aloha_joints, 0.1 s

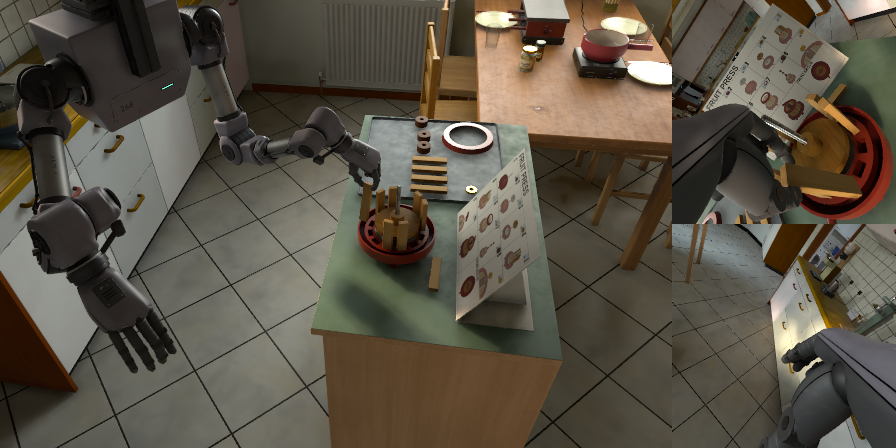R joints 41 28 99 29 -102 4, 592 -425 1182, 0 0 -100, 100 0 0, 96, tips 15 -12 123, 26 105 124, 5 106 125, -16 106 122, -40 102 103. L joints 11 -2 108 -23 -81 7, 517 330 991, 1 23 -97, -96 -27 -8, 11, tips 14 -27 124, 22 -63 126, 5 -44 67, -12 -42 59, -27 -39 54. Torso joints 784. Base. Camera 1206 -638 1929, -47 57 -67, 78 62 -3
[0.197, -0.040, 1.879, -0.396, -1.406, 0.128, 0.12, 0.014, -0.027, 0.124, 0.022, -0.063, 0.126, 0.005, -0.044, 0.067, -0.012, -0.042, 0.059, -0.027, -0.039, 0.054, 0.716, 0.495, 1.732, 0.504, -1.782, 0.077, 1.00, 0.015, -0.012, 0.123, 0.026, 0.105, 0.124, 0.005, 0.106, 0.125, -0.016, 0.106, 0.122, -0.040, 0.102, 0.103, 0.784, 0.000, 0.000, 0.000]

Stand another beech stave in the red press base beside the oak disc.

[0.251, -0.121, 1.762, -0.410, -1.265, -0.092, 0.00, 0.016, -0.037, 0.122, 0.021, -0.053, 0.123, 0.005, -0.045, 0.065, -0.012, -0.042, 0.057, -0.027, -0.039, 0.053, 0.716, 0.495, 1.731, 0.506, -1.782, 0.078, 1.00, 0.015, -0.012, 0.123, 0.026, 0.105, 0.124, 0.005, 0.106, 0.125, -0.016, 0.106, 0.122, -0.040, 0.102, 0.103, 0.784, 0.000, 0.000, 0.000]
